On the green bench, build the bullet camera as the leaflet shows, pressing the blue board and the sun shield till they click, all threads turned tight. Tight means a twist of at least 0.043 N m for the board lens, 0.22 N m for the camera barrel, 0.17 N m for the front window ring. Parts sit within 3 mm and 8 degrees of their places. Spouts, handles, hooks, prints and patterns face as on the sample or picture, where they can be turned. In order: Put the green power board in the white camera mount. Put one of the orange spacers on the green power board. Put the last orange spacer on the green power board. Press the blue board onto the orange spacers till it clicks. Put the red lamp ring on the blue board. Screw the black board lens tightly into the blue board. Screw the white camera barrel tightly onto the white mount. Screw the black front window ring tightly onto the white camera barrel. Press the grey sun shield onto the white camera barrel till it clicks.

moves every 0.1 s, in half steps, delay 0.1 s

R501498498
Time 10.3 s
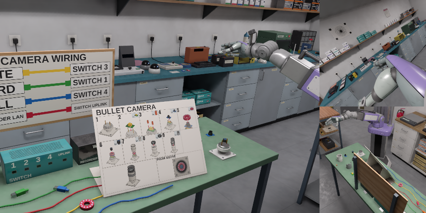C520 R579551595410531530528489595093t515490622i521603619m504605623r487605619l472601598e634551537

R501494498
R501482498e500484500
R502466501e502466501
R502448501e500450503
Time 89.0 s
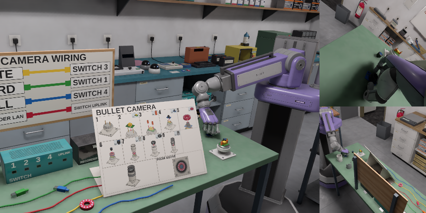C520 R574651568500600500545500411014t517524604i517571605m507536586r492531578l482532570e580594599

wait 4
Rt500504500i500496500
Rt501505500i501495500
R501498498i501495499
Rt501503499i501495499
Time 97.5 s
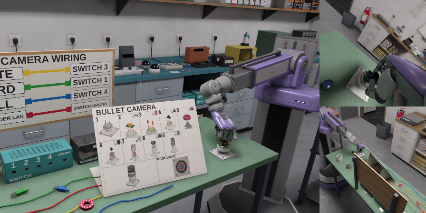C520 R580637523498600501561502420001t517532602i518564603m507533570r492529565l483531557e580582557

R500526500
hold
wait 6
R501516498
R501506498
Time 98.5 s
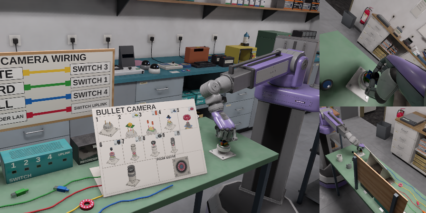C520 R580637523498600500561501420001t517532602i518564602m507533570r492529565l483531557e580583557

R501496498
R501490498
R500490500500500500500
R502494501
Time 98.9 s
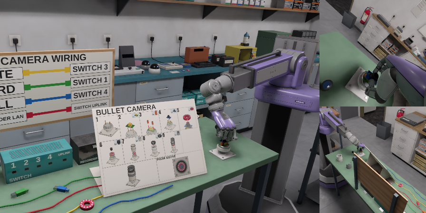C520 R580636523498600501561502421001t517531604i518563604m507533570r492529565l483531557e581582557

R502496501
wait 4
R502496501
R502494501
hold
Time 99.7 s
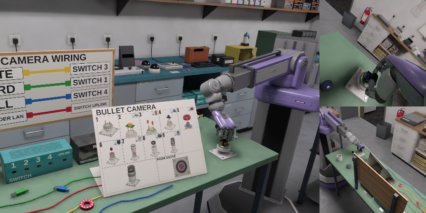C520 R580635523498600501561502421001t517531604i518563605m507533570r492529565l483531557e581581557

hold
Rt500505497i501493497r500500498
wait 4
Rt500502498i500497498r500500499
Rt500500499i500500499r500500501l500500501
Rt500499500i500501500r499500500l499500500
Rt500499500r500500499l501500500
Rt500498500i500501500r500500499l501500500
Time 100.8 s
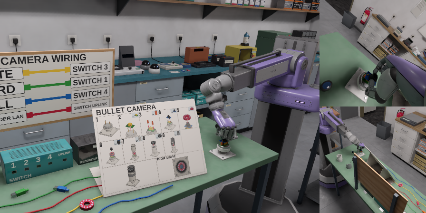C520 R580635523498600501561502421002t517531605i518564605m507533570r492529565l483531557e581581557

hold
Rt500496500i499505501m500500504r500500503l500500502
Ri499504500m500502510r499501506l500500508
Rt500499500m500502511l500500506
Rt500500499m499503510l500501509
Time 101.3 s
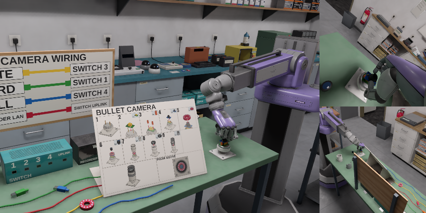C520 R580635523498600501561502421009t517526605i517568606m507533575r492529568l483531559e581581557

Rm499501503r500502505
Rm500501503
Rm500501503r500501503
Rr500500502l500501502
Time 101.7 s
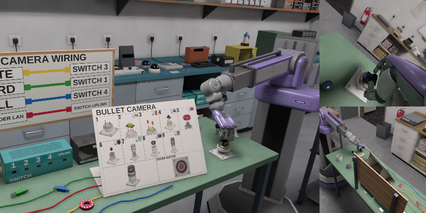C520 R580635523498600501561502421010t518527604i517569605m506535583r492531574l482531567e581581557

Rm500501502r500500502l500501502
R499496502t500498500i500502500l500501502
R499484502t499495501i499505500
R501470498t499492502i499508500l500500501
R513456485495502503500t499494502i499507500l500500501
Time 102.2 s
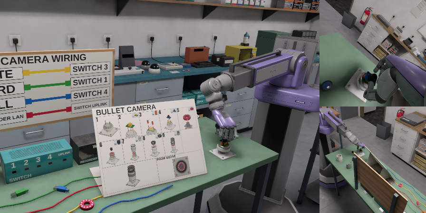C520 R580634523498600501561502421014t517524604i517571605m507536586r492531578l482532570e580580557

R527450468489504509500
R545458444484508513500
R558476426483510514500
R566488414485510514500
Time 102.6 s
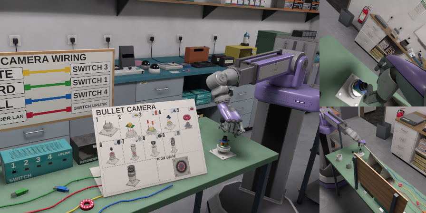C520 R583626519494600497559501419023t516519606i516578605m507536586r492531578l482532570e587573556

R567494412488510511500
R565496411494510508500
R565500411497512503500
R560502414503512500500
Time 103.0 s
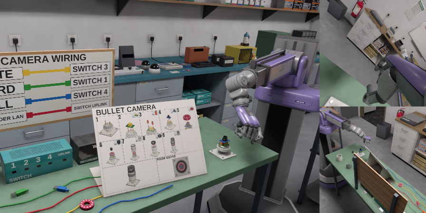C520 R596624500485598490553499415023t516518606i516578605m507536586r492531578l482532570e602572546

R554506425507510498500
R538510446507506498500
R526514464505504497500
R511512483
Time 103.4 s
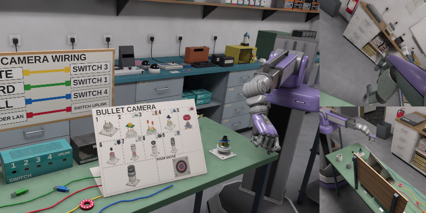C520 R606625485485599495547503412023t516518606i516578605m507536586r492531578l482532570e611573532

hold
hold
hold
hold
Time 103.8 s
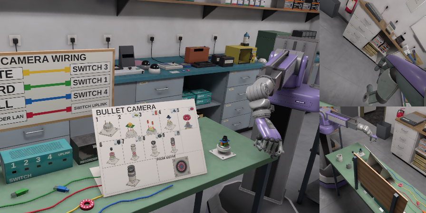C520 R608627483486599496547503412023t516518606i516578605m507536586r492531578l482532570e612574529

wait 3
R499496502 B500501499
B501504497
B502508493
B503513489
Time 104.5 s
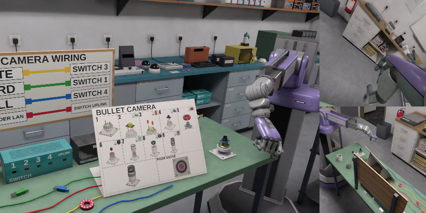C520 R607627483486599496546503411023t516518606i516578605m507536586r492531578l482532570e612574529

B505518484
B506523481
B507527477
B508531473
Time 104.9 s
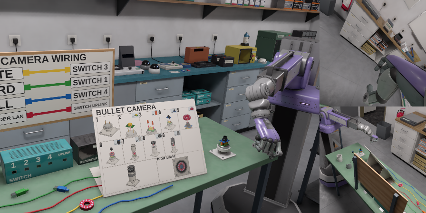C520 R606627481486599496543503410023t516518606i516578605m507536586r492531578l482532570e612574527

B509535470
B510539466
B512543463
B513547459
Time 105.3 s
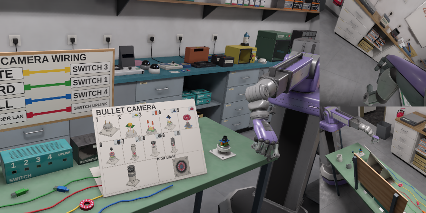C520 R602627477486599498534503406023t516518606i516578605m507536586r492531578l482532570e613574523

R500500500 B514551456
B515553454
B517557451
B517560448
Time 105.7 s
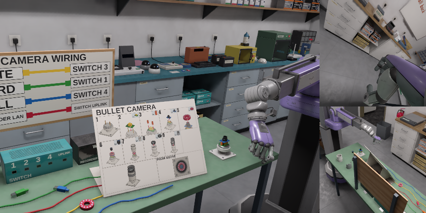C520 R597627472485599499521503402023t516518606i516578605m507536586r492531578l482532570e613574516

B518562445
B519564444
B520568441
B520569440
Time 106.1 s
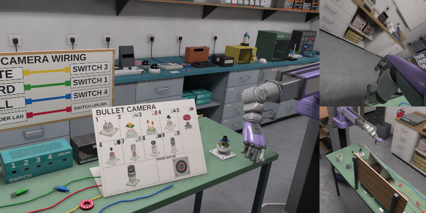C520 R589627467485599502505503400023t516518606i516578605m507536586r492531578l482532570e612574509

B521571438
B522573437
B522575435
B522574435
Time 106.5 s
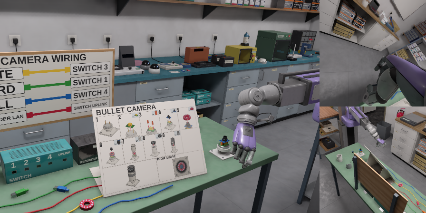C520 R580627463486599504487503401023t516518606i516578605m507536586r492531578l482532570e610574500

B522574435
B523577433
B523576434
B523577433
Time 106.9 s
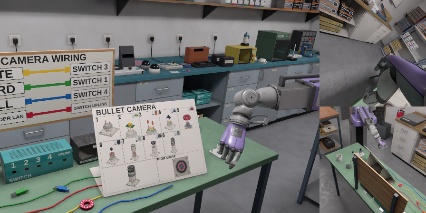C520 R570627461487599507469503405023t516518606i516578605m507536586r492531578l482532570e606574491

B523575434
B522574435
B523574435
B522572438
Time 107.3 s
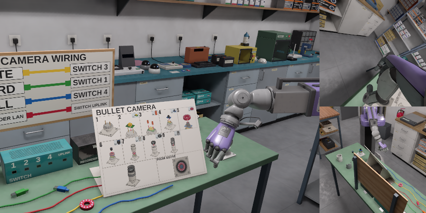C520 R559627460489599509451503413023t516518606i516578605m507536586r492531578l482532570e600574483

B521571438
B520569439
B520568441
B519566443
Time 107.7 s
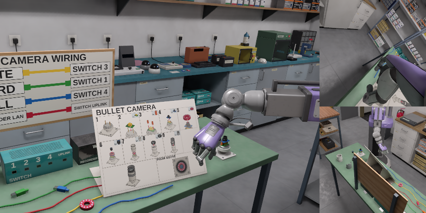C520 R549627462491599511437503423023t516518606i516578605m507536586r492531578l482532570e594574477

B518564444
B517561447
B517558450
B516554453
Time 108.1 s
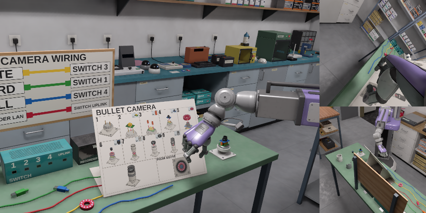C520 R541627464492599512427503432023t516518606i516578605m507536586r492531578l482532570e587574472

B515551456
B513547459
B512544462
B511541465
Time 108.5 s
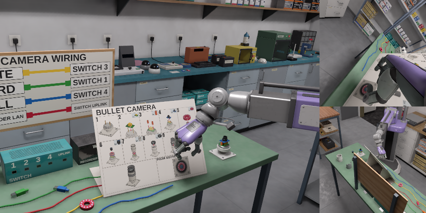C520 R534627468494599513418503443023t516518606i516578605m507536586r492531578l482532570e581574470

B510537468
B508532472
B507528476
B506523480
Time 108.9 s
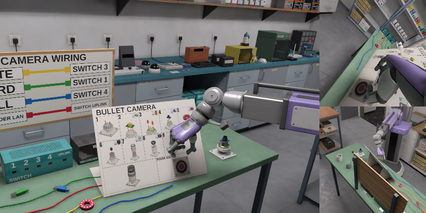C520 R530627470495599514413503451023t516518606i516578605m507536586r492531578l482532570e577574468

B505518484
B503514488
B502510492
B501505495
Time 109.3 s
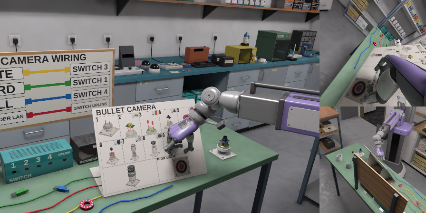C520 R528627472496599514411503455023t516518606i516578605m507536586r492531578l482532570e574574467

hold
hold
hold
hold
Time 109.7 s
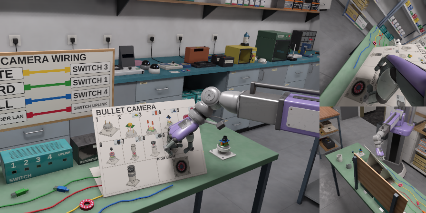C520 R528627472496599514411503455023t516518606i516578605m507536586r492531578l482532570e574574467

R489498488502500501500
R474498475
R453502457505502504500
R433508443506504505500
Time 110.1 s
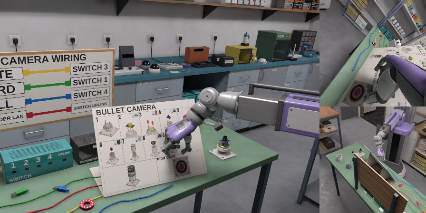C520 R524627469496599515411503455023t516518606i516578605m507536586r492531578l482532570e572574465

R418514433508506506500
R409518431508508506500
R405520429509510508500
R402522432508510509500
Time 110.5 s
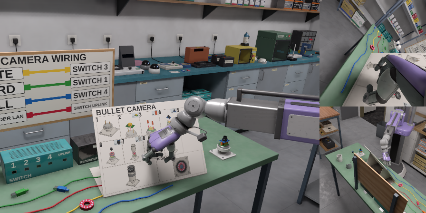C520 R508630457493598520409502459023t516518606i516578605m507536586r492531578l482532570e560576454

R401522434508510509500
R400522438506510508500
R400524438508510506500
R399524440508508506500
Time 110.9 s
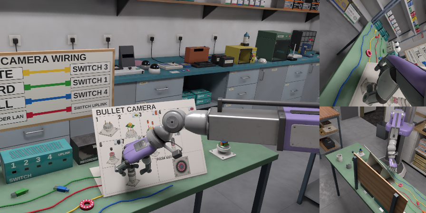C520 R488634445490596526406500466023t516518606i516578605m507536586r492531578l482532570e545581440

R400524441506504505500
R399522443505502504500
R409520449506500502500
R424520453
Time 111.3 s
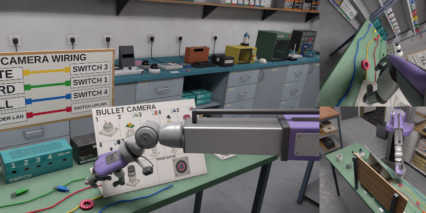C520 R469639434489595530405499469023t516518606i516578605m507536586r492531578l482532570e526586428

R451518468503498500500
R473514482
R491506495500498500500
hold
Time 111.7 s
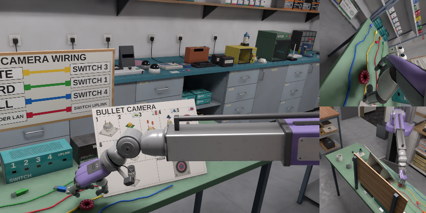C520 R459643428490594532405500468023t516518606i516578605m507536586r492531578l482532570e515590422

R503498500
hold
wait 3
R500508500
R500520500
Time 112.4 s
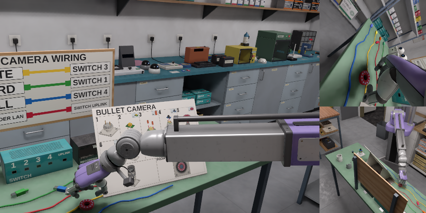C520 R459643428489594532406500467023t516518606i516578605m507536586r492531578l482532570e514590422

R498532499
R501534498
R501528498
R503520500
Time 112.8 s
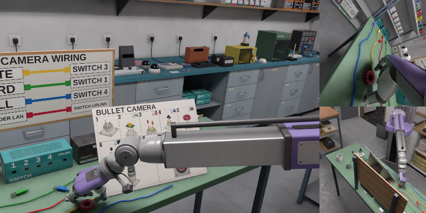C520 R459650428489594532406500467023t516518606i516578605m507536586r492531578l482532570e514595422

R503510500
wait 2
Rt500499501
R502502501
hold
Rt501498501
hold
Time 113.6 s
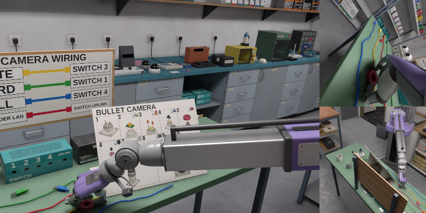C520 R459651428489594532405500467023t516518606i516578605m507536586r492531578l482532570e514598422

hold
Rt501503499i500497500
R503502503t501504498i501495500
hold
Rt501504499i501495500
Rt501505499i501495500
